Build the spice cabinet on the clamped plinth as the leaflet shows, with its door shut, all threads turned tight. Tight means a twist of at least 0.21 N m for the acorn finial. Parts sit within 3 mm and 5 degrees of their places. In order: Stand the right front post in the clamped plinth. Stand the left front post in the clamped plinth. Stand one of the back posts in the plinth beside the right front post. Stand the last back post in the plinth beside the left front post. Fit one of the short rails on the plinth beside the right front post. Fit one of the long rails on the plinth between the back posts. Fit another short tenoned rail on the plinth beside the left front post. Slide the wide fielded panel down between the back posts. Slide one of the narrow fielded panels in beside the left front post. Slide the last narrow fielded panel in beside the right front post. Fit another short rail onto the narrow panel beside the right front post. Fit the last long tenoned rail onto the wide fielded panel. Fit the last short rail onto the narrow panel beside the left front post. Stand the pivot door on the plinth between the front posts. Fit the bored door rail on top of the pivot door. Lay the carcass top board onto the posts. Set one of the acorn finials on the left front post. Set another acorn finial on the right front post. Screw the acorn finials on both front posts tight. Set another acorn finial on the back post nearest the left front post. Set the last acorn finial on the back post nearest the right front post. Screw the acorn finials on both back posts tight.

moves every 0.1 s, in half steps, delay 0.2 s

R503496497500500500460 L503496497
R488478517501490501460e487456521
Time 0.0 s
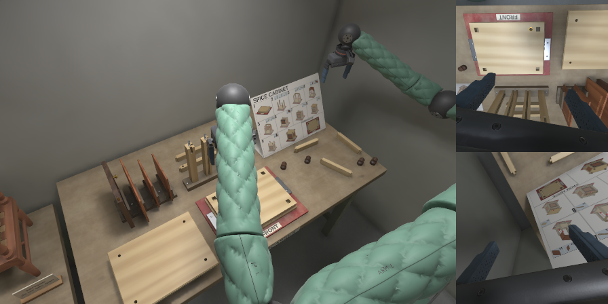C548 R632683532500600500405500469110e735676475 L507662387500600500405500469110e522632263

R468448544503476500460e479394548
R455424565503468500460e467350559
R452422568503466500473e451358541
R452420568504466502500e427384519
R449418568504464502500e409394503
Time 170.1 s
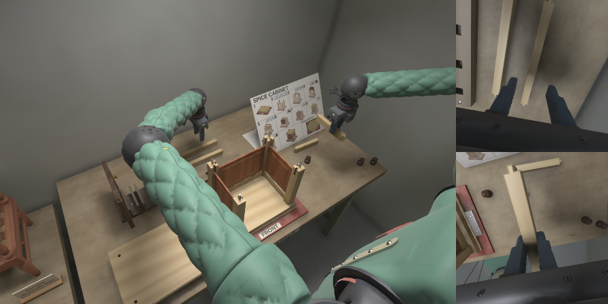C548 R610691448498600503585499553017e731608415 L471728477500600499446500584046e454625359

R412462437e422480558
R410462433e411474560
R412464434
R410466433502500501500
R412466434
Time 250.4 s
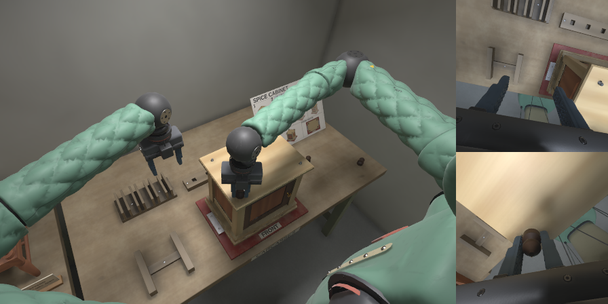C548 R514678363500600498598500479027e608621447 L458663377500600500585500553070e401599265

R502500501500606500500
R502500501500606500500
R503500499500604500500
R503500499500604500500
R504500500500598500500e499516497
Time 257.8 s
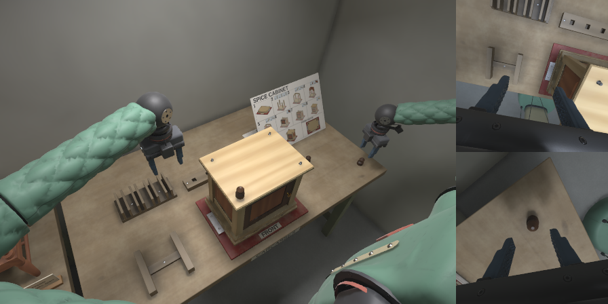C548 R665732458500600500521500402056e751614391 L459663377500600499585500553070e401598265

R499502497
R499530497
R501560498
R502572497
R502564497
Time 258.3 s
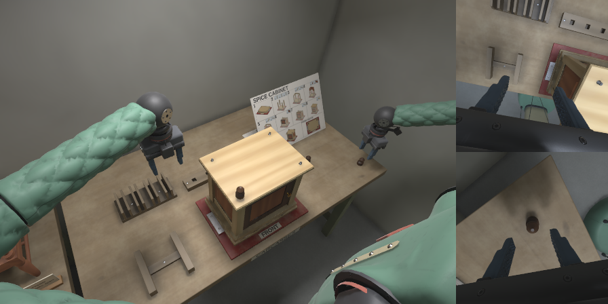C548 R664739458500600500521500402056e750616393 L459663377500600499585500553070e401598265

R499550497502500501500
R499536497
R499516497
hold
hold
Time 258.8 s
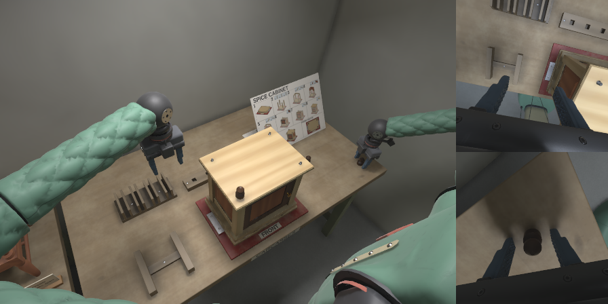C548 R665751458500600500521500402056e747620397 L459663378500600499585500553070e401598265

R499496497500500500460
R499496497500500500460
R499496497500500500460
hold
R501496498500500500464
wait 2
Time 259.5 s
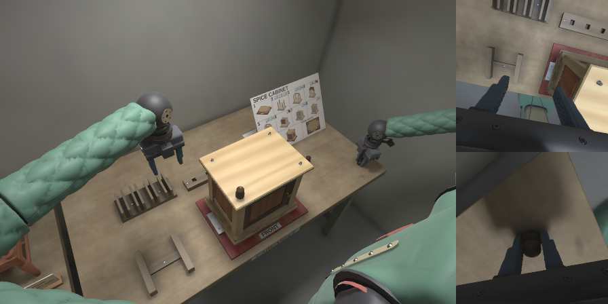C548 R665752458500600500521500402027e746621397 L459663378500600499585500553070e401598265

hold
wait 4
R498450496500490500500 L517488492500470500474
R493404496500478500500 L536476487500440500500
R489382491500460500500 L545470483500426500500e506480525
R482388484500444500500 L545474483500426500500
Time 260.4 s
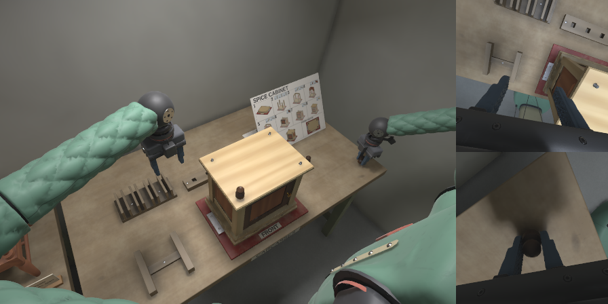C548 R664742458500600500528500404027e749617394 L463660377500600499571500570070e401597266

R463400472500436500500 L547476484500426500500
R441414462500434500500 L546478486500426500500
R426432452500436500500 L544484485500426500500e506482525
R419444448500438500500 L546488486500426500500
R419448445500440500500 L549488486501428498500
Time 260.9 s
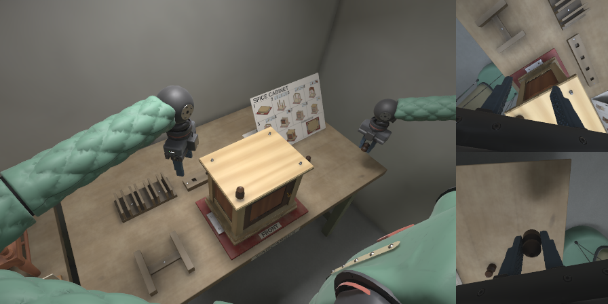C548 R652718450500600500576500435027e752612390 L475655373500600500510500599043e402592270

R414446442500440500500 L550490484501426498500
R415446440498440499500 L551494482498426499500e506488532
R415448443498440499500 L550498484498426499500e508482536
R417450444499440502500 L549502485500428500500e509486536
R417448444499440502500 L549504485500426500500e509490536
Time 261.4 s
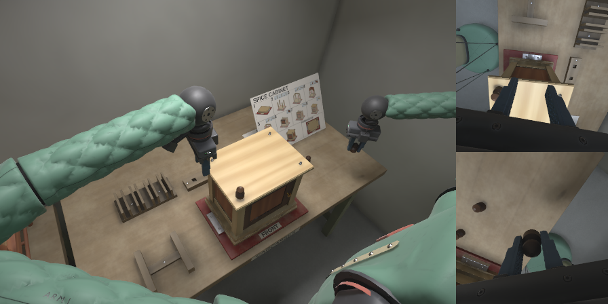C548 R632706437501600500598499480027e748616396 L487653370500600500451500587044e404589275

R417448444500440500500e446522561 L547508484500426500500e509492536
R415446443500440500500 L547510484500426500500e509496539
R415444443500440500500 L547516484501426498500e511496540
R417448444500440500500 L544520485501426498500
R415446443500438500500 L544522485500426500500
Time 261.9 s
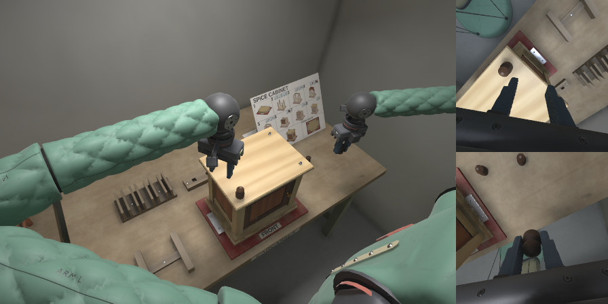C548 R608691421500600500591500540027e733622413 L502657367500600500405500531044e407585285

R415448440498438499500 L544524485500426500500
R417448444497440501500 L541532487500432500500e510504541
R415448443499440502500 L533536488501442498500
R415448443500440500500e385504568 L522522490501464498500
R418450442500442500500e380496562
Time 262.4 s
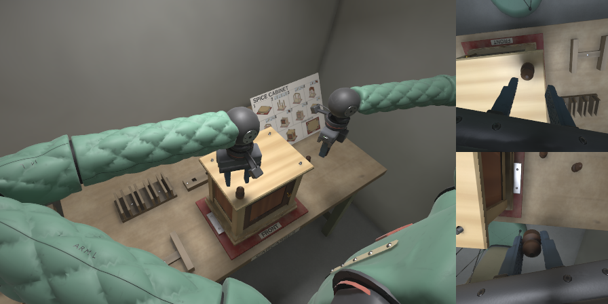C548 R588679408501600500559500580027e714626427 L512664364500600500404500473044e409585294

R429472451500450500500 L500498496500498500500
R448498463500462500500
R475506480499480502500
hold
hold
